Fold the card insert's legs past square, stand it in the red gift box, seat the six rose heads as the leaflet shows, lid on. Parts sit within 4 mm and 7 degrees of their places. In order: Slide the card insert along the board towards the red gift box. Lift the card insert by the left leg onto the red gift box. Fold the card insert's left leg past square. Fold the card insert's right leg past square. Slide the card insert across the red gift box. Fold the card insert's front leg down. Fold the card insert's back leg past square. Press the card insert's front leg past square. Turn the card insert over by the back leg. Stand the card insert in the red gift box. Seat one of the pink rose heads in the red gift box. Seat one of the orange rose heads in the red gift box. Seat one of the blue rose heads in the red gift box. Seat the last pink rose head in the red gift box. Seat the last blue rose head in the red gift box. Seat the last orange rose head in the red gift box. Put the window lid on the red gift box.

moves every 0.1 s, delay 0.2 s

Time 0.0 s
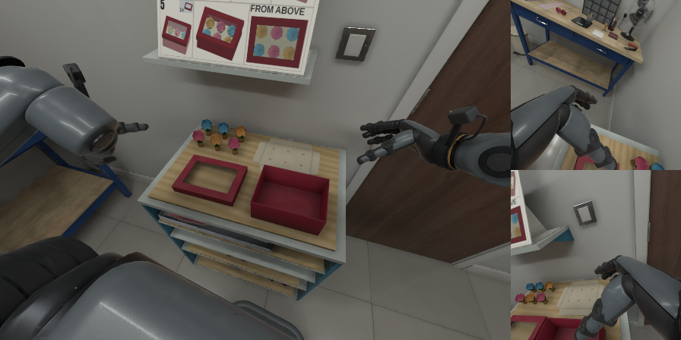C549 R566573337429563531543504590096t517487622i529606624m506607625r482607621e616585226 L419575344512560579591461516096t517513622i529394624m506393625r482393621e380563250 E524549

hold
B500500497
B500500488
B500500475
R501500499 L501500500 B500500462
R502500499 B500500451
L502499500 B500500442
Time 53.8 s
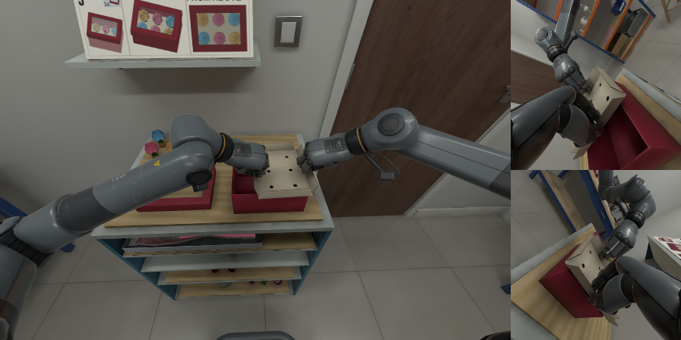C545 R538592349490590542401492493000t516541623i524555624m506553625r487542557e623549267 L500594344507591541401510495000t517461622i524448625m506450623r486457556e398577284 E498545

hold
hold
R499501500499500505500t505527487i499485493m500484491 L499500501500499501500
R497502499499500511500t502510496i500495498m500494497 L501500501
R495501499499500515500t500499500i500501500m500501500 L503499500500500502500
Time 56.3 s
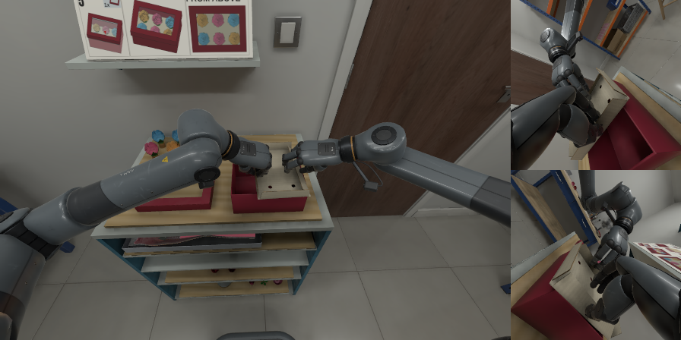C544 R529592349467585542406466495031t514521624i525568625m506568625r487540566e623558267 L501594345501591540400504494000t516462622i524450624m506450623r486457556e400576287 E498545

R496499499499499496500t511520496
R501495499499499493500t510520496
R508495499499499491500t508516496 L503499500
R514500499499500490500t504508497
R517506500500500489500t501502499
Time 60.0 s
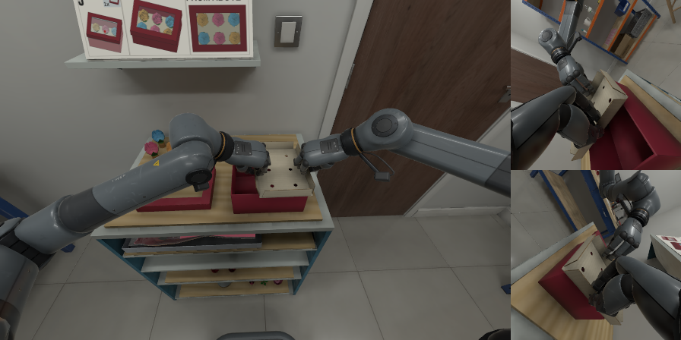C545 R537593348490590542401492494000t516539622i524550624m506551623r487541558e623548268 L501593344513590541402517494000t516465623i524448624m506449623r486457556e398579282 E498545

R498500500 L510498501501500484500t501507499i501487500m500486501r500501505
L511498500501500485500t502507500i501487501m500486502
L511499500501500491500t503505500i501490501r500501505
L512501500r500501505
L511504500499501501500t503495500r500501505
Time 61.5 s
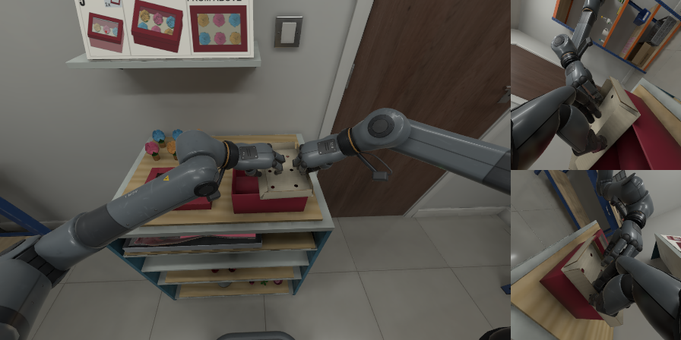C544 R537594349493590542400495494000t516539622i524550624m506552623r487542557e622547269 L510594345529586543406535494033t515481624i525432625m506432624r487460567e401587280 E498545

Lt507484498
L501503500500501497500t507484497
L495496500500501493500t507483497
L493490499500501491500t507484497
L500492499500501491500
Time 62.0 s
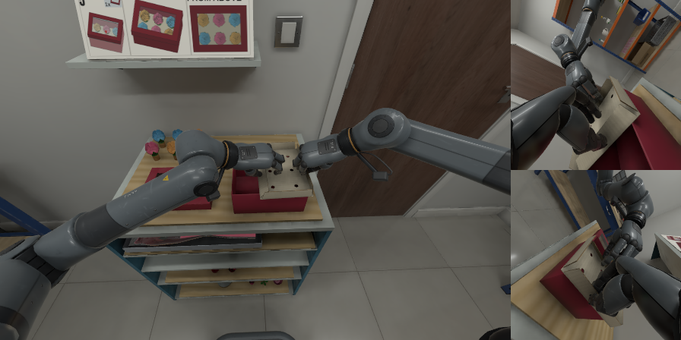C544 R537594349493590542400495494000t516538623i524550624m506552623r486543556e622548269 L510594345529586543406535494031t515480624i525432625m506432624r487460567e401587279 E498545

L507498500500500493500t503493498
L509503501500500496500t501497499
L509505501500500499500t500500499
L507507500499500503500t499503501
L505508500499500506500t497508502
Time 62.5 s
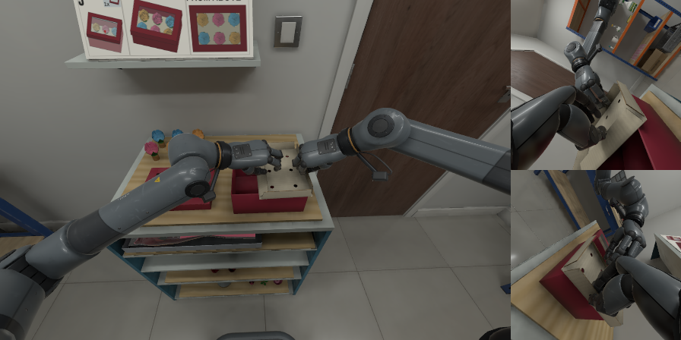C545 R536594348493590542400495494000t516539622i524550624m506552623r486543556e622547269 L510591345540581543412546495017t521466622i525432625m506432624r487460567e399589276 E498545

L503510501499500508500t497510503
L502511501499500508500t497512503
L500510502t498513502
L499508502500500502500t498515502
Lt499517502
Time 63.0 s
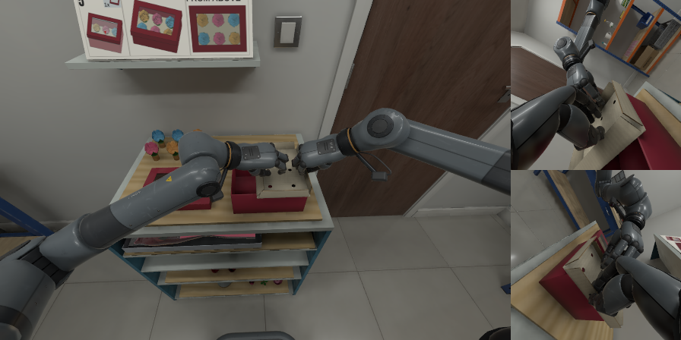C544 R536594348493590542400495494000t517539622i524551624m506551623r486543556e622548270 L512593345533584542408539494017t519466622i525432625m506432624r487460567e402588280 E498545

Lt499518502
Lt499519502
Lt499520502
Lt500520502
Lt500521502
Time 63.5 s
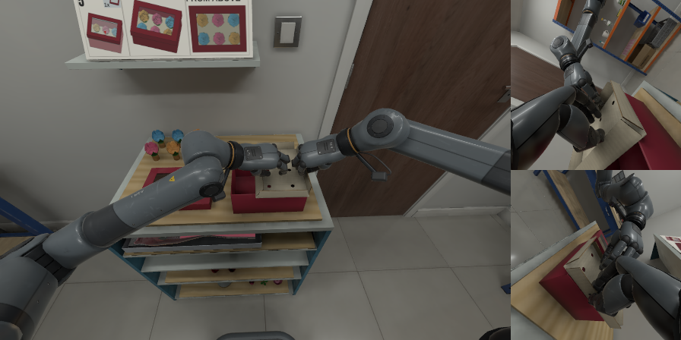C544 R536594348492590542400494494000t517539622i524551624m506551623r486543556e622548270 L513594345530585543407536495021t517469622i525432625m506432624r487460567e403588281 E498545

Lt501520501
Lt501520501
Lt501520501
Lt502520501
hold
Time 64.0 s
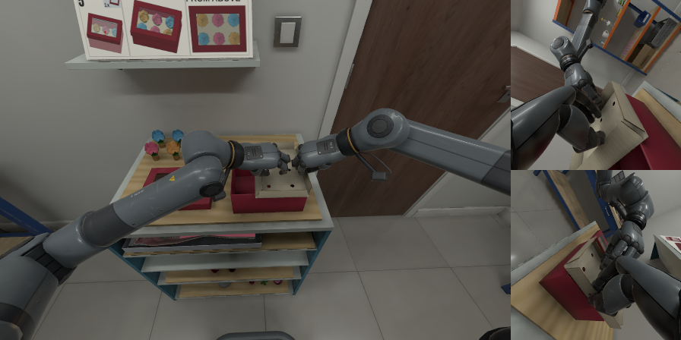C544 R535594348492590542400494494000t517539622i524551624m506551623r486543556e622548270 L513593345530585543407536495025t516473623i525432625m506432624r487460567e403588282 E498545

L496505503499500502500
Rt507533482i498478489m500483489 L497499503499500505500t503520501
L497491503498499507500
L496483502498499507500t503511500
L488482500500500508500t500496500
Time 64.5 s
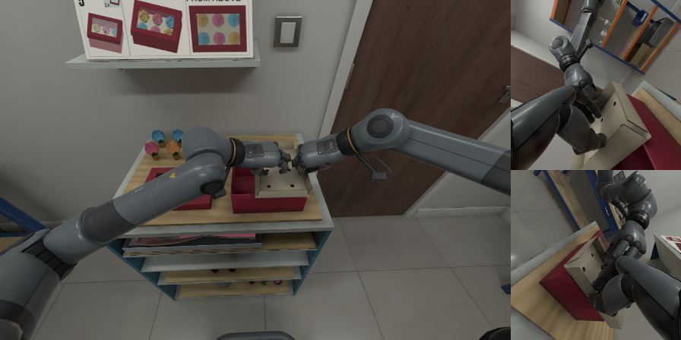C544 R536594348492590542400494494000t517539622i524551624m506551623r486543556e622548270 L513592345527586543405532495033t516482624i525432625m506432624r487460567e404586283 E498545

L475490497500501509500t498485500
L474497498500500507500t498484500
L485499499500500503500t499488500
hold
hold
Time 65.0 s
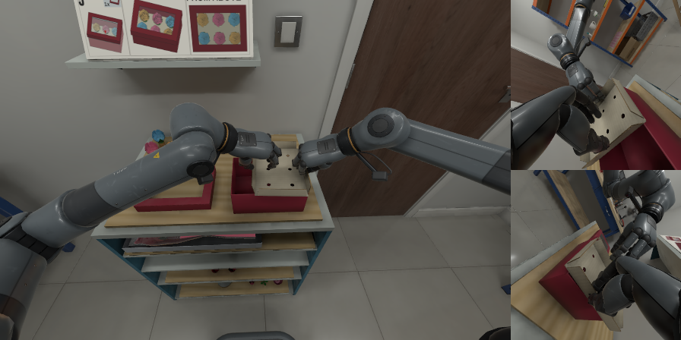C545 R536593348493590542400495494000t517539623i524551625m506550623r486543556e622548269 L504586344514590542402518494032t517481624i525432625m506432624r487460567e400577286 E498545

hold
hold
L498500500
L493502500
L489505500
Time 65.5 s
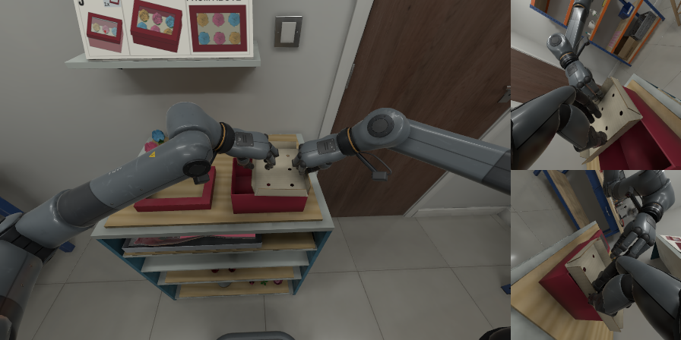C545 R536593348493590542400495494000t517539623i524551625m506550623r486543556e622548269 L503586344513590541402517494027t517475624i525432625m506432625r487460567e399577285 E498545

L491512500500500502500
L498517500499500503500
L506514500499500501500
L512507500500500497500
L512502501501500490500
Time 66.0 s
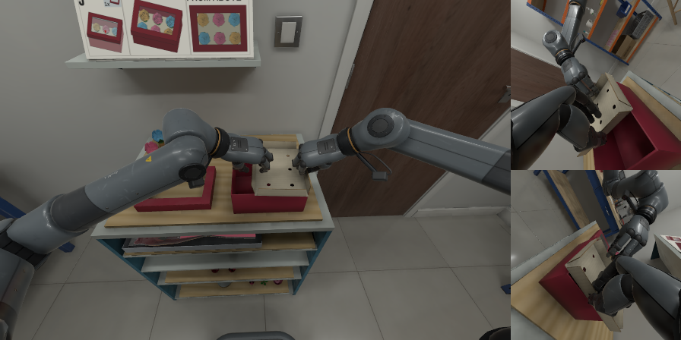C545 R536593348493590542400495494000t517539623i524551625m506550623r486543556e622548269 L500591344512591541401515494027t517475624i525432625m506432624r487460567e397578283 E498545

L510499501501500484500t500499499
L509498501501500482500t500498499
L508498501502500482500
L508499501502500487500t501496499
L508501500501500492500t501494499
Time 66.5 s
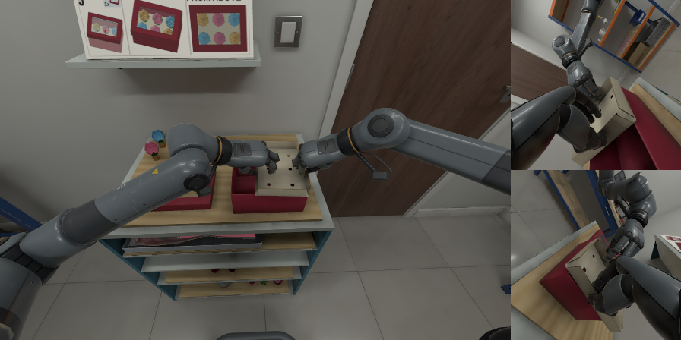C545 R536593348493590542400495494000t517539623i524551625m506550623r486543556e622548269 L505592344526587541405531494029t516477624i525432625m506432625r487460567e398585278 E498545

L508502500
L507503500t502491499
hold
L503503500t504491499
L502502500t504492499
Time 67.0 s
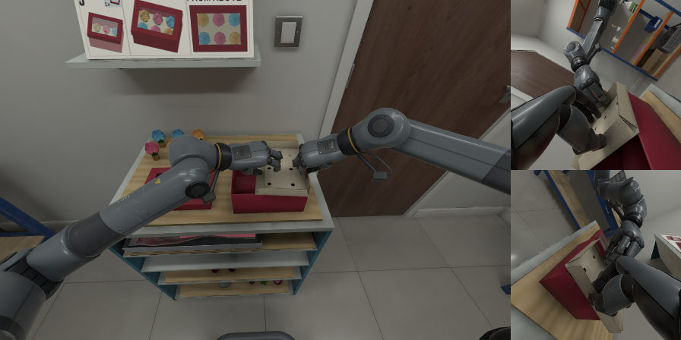C545 R536594348493590542400495494000t517539623i524551624m506550623r486543556e622548269 L510592345540581543412547495030t515478624i525432625m506432625r487460567e400590275 E498545

hold
hold
Lt502498500
Rt505534482i498478488m500485490 L501502500499500501500t502500500
L502505500499500503500t502501500
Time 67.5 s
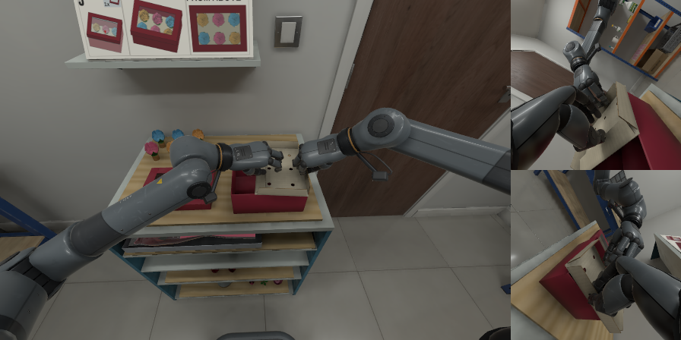C545 R536593348493590542400495494000t517539623i524551624m506550623r486543556e622547269 L510592345540581543412547495022t517470623i525432625m506432625r487460567e400590275 E498545

L503507500500500506500
L503508500499500508500t502503501
L502507500499500508500t501504501
L501505500t501505501
Lt501506501
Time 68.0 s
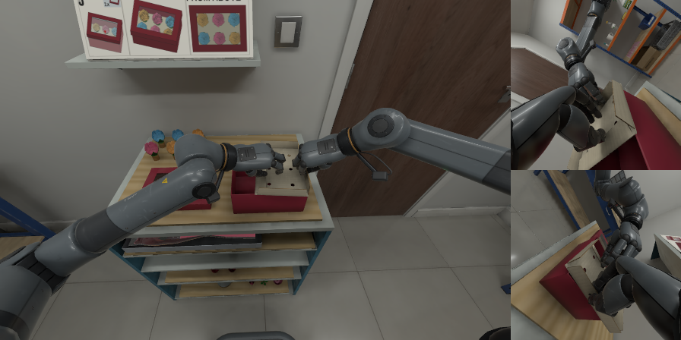C545 R536594348493590542400495494000t517539623i524551624m506550623r486543556e622548269 L511594345534584542408540494021t518470622i525432625m506432625r487460567e401589278 E498545

Lt501507502
Lt501508502
L498501504500502502500t501509502
L495495510501507507500t502510502
L490490513502509510500t501510502
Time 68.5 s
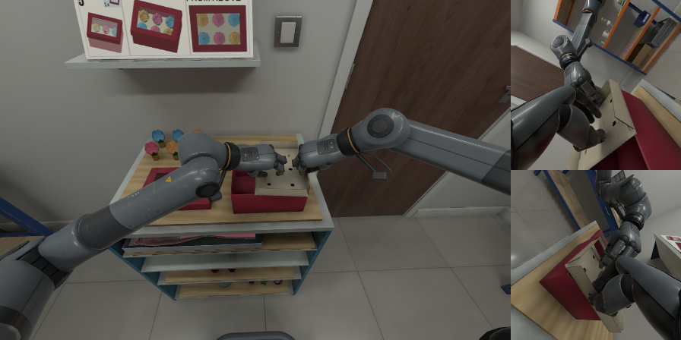C545 R536594348493590542400495494000t517539623i524551624m506550623r486543556e622548269 L511595345530585542407536495022t517470623i525432625m506432625r487460567e402588280 E498545

L486490509501506511500
L483497503501502511500t499501500
L483505501501500511500t499496499
L485508501500500510500t499495499
L491506501t499496499
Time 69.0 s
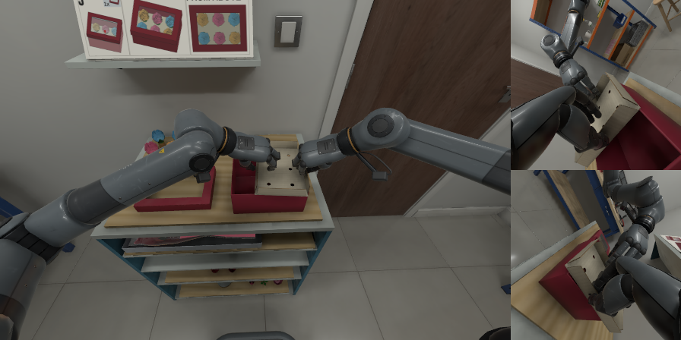C545 R536593348493590542400495494000t517539622i524551624m506550623r486543556e622548269 L505592348520589542402520505032t518480625i525432625m506432625r487460567e400578285 E498545

L497503500500500502500
hold
Lt500499500
hold
hold
Rt503521491i499486493m500490494 L499499500t500496500i499506500m500504500
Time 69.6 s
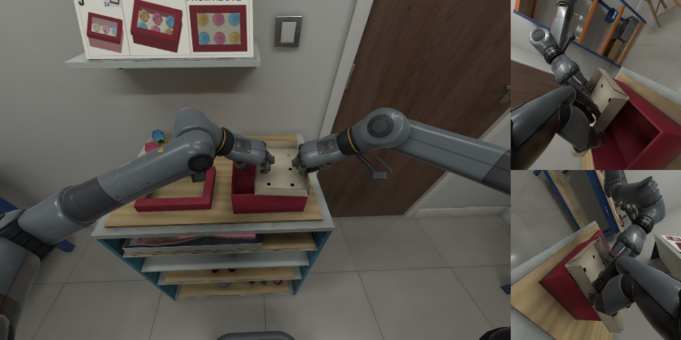C545 R536593348493590542400495494000t517539622i524551624m506550623r486543556e622548269 L501595349511590542401510505026t517475624i525432625m506432625r487460567e399576286 E498545

Rt500504499i500498499m500498499 L498498500t500495500m500505500
Rt500499500i500501500m500501500 Lt500495500i499506500m500505500
Rt500499500i500501500m500501500 Lt500495500i499507500m500505500
Rt500499500i500502500m500502500 Lt500495500i499506500m500505500
Rt500498500i500502500m500503500 Lt500495500i499507500m500505500
Rt500493500i501511500m500509501r500499503 Lt500495500i499507499m500505500
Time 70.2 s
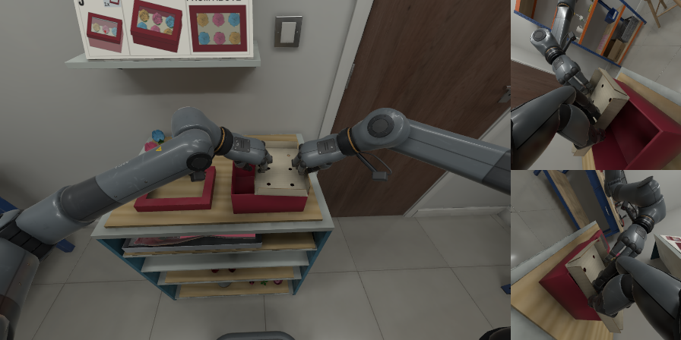C545 R536594348493590542400495494000t517536623i524553625m506552623r486543556e622548269 L500594349512590542401511505013t517468624i525440625m506438625r487460567e399575286 E498545

Rt500486500i502516500m500514501r500498506 Lt500495500m500505500
Rt500489500i501513500r500497507 Lt500495500m500505500
Rt500495501i501506500m500508501r500498506 Lt500499500i500501500m500505500
Rr500499505 Lt501486495i499508497m500506497r500500499
Rr500500503 Lt504472486i499515493m500511492r500500497
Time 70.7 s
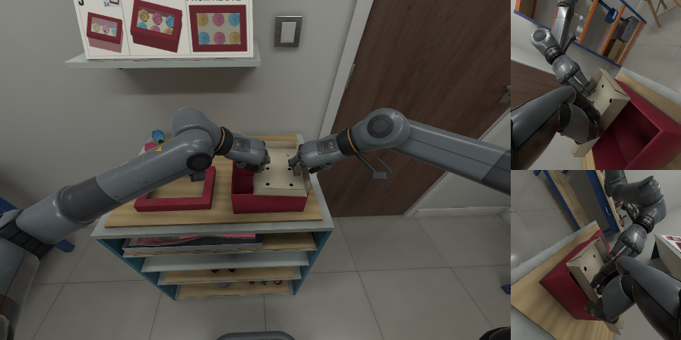C545 R536594348493590542400495494026t517524623i525568625m506566624r487540562e622548269 L500594349512590542401511505000t517463624i524447625m506446625r487460567e399575286 E498545

Rt500501500 Lt506461478i498521490m500516489
Lt506463479i498520489r500500497
R500499500500501501500 Li498521489r500500497
R499495499500505506500 L500500500500499502500i498522489
R497490497499509511500 L501501500500499503500r500500497
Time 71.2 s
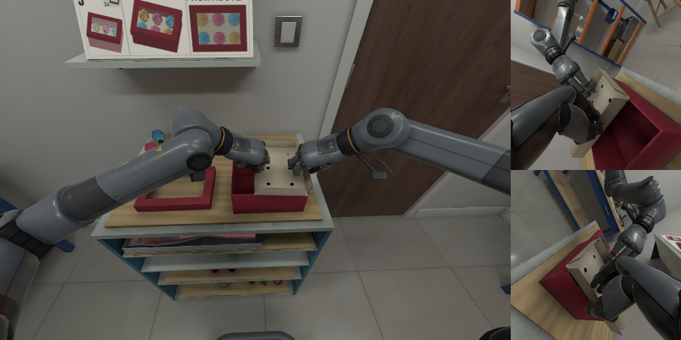C545 R536594348493590542400494494026t517525624i525568625m506568625r487540566e622548269 L500594349512590542401511505000t516460623i524448625m506447623r487460563e399575286 E498545

R494492497499507515500 L501500500500500503500
R491496499500503518500 L501500500500500503500r500500497
R490498501501501519500
R490499501501500518500 L500501500500500501500
R491500501501500514500t501502499 Lr500499498
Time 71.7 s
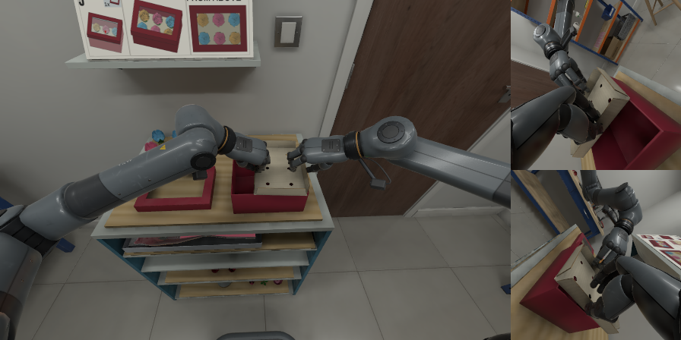C545 R532590348475587542405470504028t516524624i525568625m506568625r487540566e624550264 L500594349507591542400506504000t516460623i524448625m506447623r487460559e400574287 E498545

R491501500501500510500t501504499
R492502500
R493503500500500502500t501506499 Lt507464480r500498499
Rt502507499
Rt502508499
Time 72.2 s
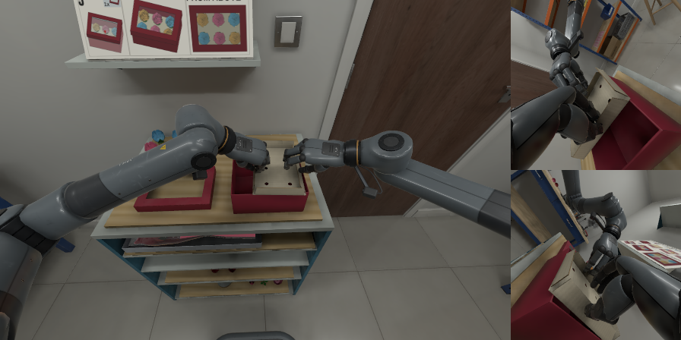C545 R528590348459580543412453504030t516522624i525568625m506568625r487540566e624560261 L500594349506591542400505504000t516460623i524449625m506447624r487459557e400574287 E498545

Rt503508499
Rt503509499
R497501500
R495501500t504510499
R493502500
